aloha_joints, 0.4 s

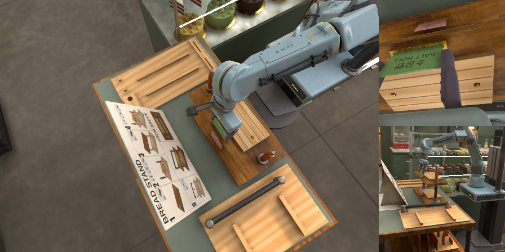R joints -47 43 -56 83 -120 -72 4, 639 148 216, 21 2 -98, 4 -100 -1, 69. Torso joints 523. Base. Camera 798 332 853, -11 -30 -95, -87 48 -5
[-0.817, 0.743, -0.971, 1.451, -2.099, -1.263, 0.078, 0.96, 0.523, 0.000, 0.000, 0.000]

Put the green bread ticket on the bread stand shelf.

[-0.821, 0.753, -0.972, 1.453, -2.104, -1.257, 0.079, 0.88, 0.523, 0.000, 0.000, 0.000]
